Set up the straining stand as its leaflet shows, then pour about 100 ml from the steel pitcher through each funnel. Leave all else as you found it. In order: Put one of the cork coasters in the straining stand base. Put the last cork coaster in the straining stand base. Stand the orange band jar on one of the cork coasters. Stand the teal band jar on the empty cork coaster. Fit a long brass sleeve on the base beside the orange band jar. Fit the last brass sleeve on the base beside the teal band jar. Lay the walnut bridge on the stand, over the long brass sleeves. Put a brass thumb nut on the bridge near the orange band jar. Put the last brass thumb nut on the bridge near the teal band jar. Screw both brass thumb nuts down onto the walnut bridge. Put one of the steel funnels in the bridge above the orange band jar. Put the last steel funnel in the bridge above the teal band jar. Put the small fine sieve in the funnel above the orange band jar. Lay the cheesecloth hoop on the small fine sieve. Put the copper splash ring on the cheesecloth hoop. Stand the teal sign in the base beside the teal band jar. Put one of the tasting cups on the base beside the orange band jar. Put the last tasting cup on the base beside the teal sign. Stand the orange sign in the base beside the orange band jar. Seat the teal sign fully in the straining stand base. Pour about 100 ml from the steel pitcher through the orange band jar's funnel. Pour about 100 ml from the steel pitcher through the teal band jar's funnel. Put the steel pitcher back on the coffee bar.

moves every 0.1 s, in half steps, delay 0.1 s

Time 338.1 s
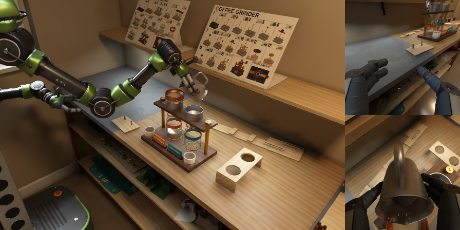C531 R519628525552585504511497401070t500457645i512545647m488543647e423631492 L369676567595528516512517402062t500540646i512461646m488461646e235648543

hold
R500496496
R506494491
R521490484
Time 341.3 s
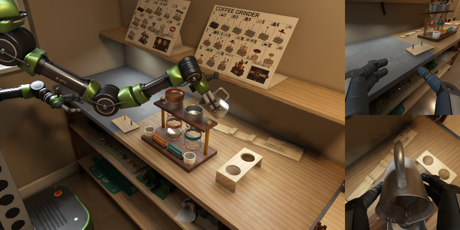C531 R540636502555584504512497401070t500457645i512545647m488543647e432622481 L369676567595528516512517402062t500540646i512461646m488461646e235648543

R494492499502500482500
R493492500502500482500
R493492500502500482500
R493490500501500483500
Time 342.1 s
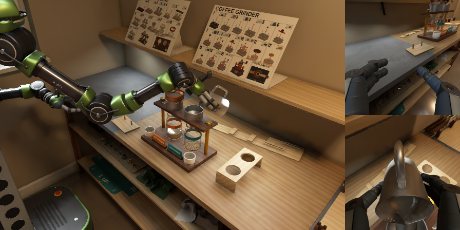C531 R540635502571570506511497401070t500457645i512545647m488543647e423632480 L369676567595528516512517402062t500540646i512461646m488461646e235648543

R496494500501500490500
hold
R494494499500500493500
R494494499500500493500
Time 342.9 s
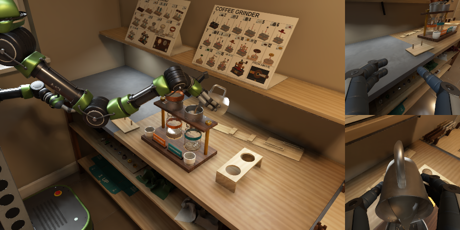C531 R539634502577564507511497401070t500457645i512545647m488543647e420635480 L369676567595528516512517402062t500540646i512461646m488461646e235648543

R493494500501500494500
R494494499500500493500
R494494499500500493500
R496494500500500493500
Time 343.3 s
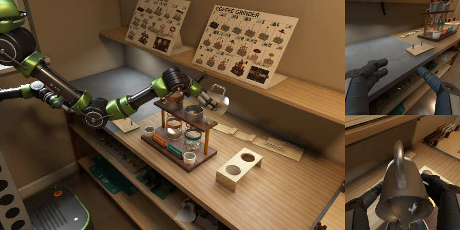C531 R539634502579561507511497401070t500457645i512545647m488543647e419636480 L369676567595528516512517402062t500540646i512461646m488461646e235648543

R494494502500500493500
R496494500500500493500
R494494499500500493500
R494494499501500494500
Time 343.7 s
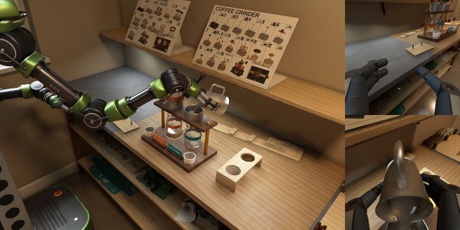C531 R539633502581558507511497401070t500457645i512545647m488543647e417638480 L369676567595528516512517402062t500540646i512461646m488461646e235648543

R493494500501500494500
R494494502503500493500
R496492500502500492500
R494492499500500493500
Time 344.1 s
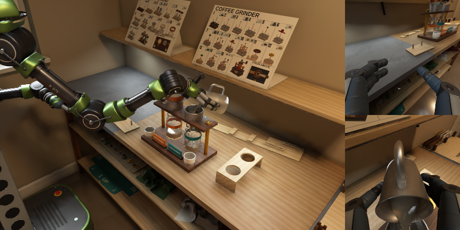C531 R539633502583555508511498401070t500457645i512545647m488543647e416639480 L369676567595528516512517402062t500540646i512461646m488461646e235648543

R494492499500500493500
R493494500500500493500
hold
R496494500
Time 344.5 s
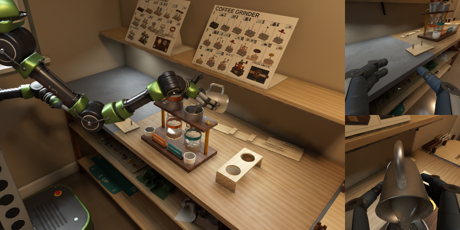C531 R539632502585551508511497401070t500457645i512545647m488543647e414640480 L369676567595528516512517402062t500540646i512461646m488461646e235648543

R496494500501500497500
hold
hold
hold
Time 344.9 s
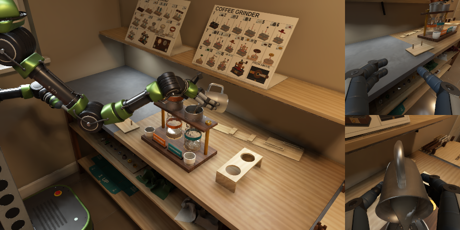C531 R538632502586550508511497401070t500457645i512545647m488543647e414640480 L369676567595528516512517402062t500540646i512461646m488461646e235648543

R497496499500500500500
R500498500500500507500
R501500502498500516500
R503500501496500524500
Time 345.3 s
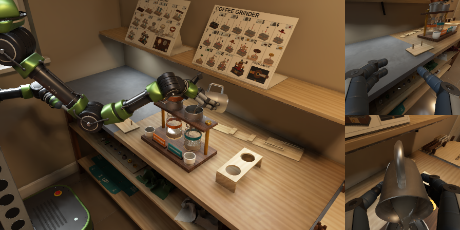C531 R539633502585551508511498401070t500457645i512545647m488543647e414640480 L369676567595528516512517402062t500540646i512461646m488461646e235648543

R503504501495500529500
R503502501496500531500
R501502502498500530500
R500500500498500523500
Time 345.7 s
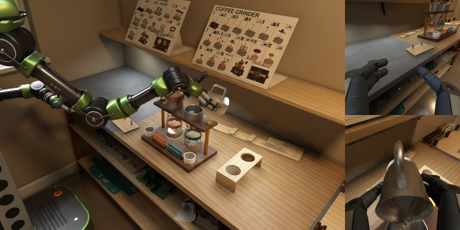C531 R540634502576564507511497401070t500457645i512545647m488543647e421634480 L369676567595528516512517402062t500540646i512461646m488461646e235648543

R497498499498500516500
R497498499498500508500
hold
hold
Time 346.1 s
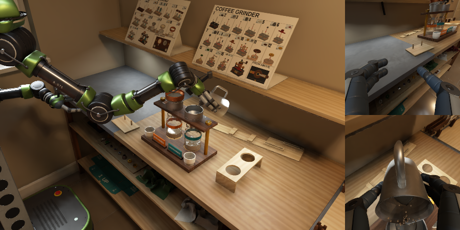C531 R540635502568573506512497401070t500457645i512545647m488543647e425629480 L369676567595528516512517402062t500540646i512461646m488461646e235648543

hold
R496494500
hold
hold
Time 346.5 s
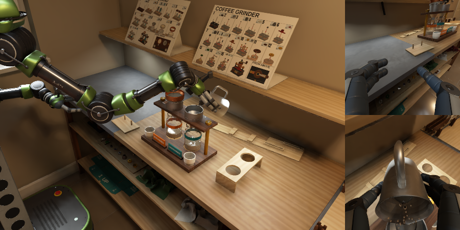C531 R540635502568573506512497401070t500457645i512545647m488543647e425629480 L369676567595528516512517402062t500540646i512461646m488461646e235648543

R496496500
hold
hold
hold
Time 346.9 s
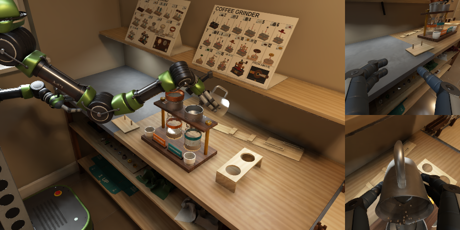C531 R540635502568573506512497401070t500457645i512545647m488543647e425629480 L369676567595528516512517402062t500540646i512461646m488461646e235648543

hold
hold
hold
hold
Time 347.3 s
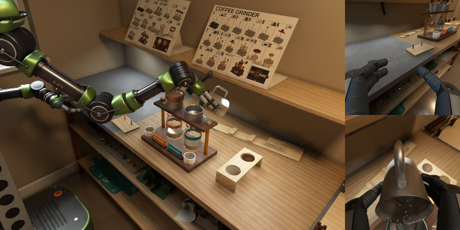C531 R540635502568573506512497401070t500457645i512545647m488543647e425630480 L369676567595528516512517402062t500540646i512461646m488461646e235648543

R490496507501500502500
R484494513499500503500
R476484525499500506500
R472468535498500508500
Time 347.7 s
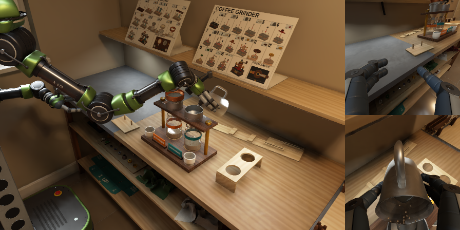C531 R539635503567574506512497401070t500457645i512545647m488543647e425630481 L369676566595528516512517402062t500540646i512461646m488461646e235648543

R481440541499500513500
R493414540503502515500
R505392537505504516500
R512382533507506515500
